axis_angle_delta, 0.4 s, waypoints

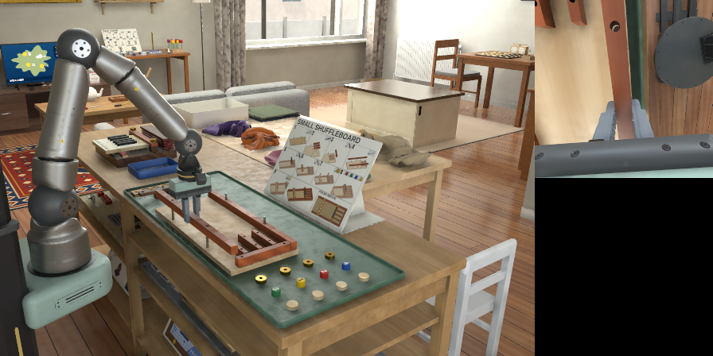R 377 -128 80, 0 0 -100, -96 29 0, 19. Base. Camera -558 -1156 693, 73 59 -34, 63 -78 0

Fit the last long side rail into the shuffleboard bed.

position: 0.0 0.0 -2.8; gripper: 0.0
base: 0.0 0.0 0.0
